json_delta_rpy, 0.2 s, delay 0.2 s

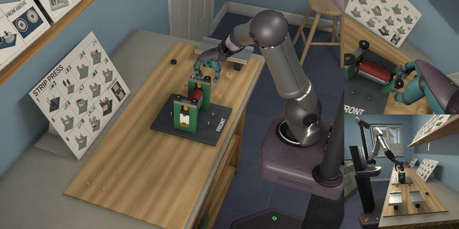R 430 -166 175, 0 0 -100, 99 -11 0, 44, tips 15 17 124, 24 76 125, 6 76 125, -10 40 66, -21 39 59. Base. Camera 15 1202 1237, 28 -70 -66, -93 -38 0

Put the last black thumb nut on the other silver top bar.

{"arm": {"position": {"x": 1.2, "y": -1.6, "z": 20.4}, "grip": 0.44}}
